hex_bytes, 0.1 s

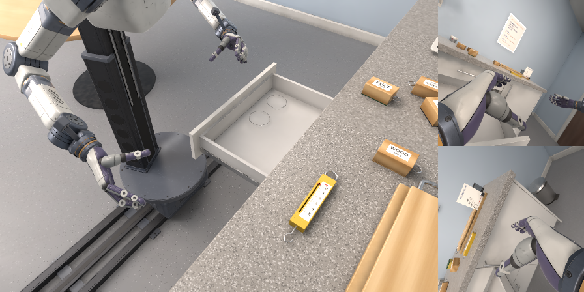R -192 576 411, 99 14 0, -5 39 -92, 96, tips 15 -12 123, 21 106 124, 4 106 125, -13 107 122, -28 104 102. L 9 588 933, -43 19 -88, -78 41 47, 96, tips 15 12 123, 21 -106 124, 4 -106 125, -13 -107 122, -28 -104 102. Base. Camera 880, -1 75 66, 100 2 0

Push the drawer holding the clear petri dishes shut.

80080080080080080000080080080080080080080080080080080080080080080080080080080080080000080080080080080080080080080080080080080080080080080F7F1
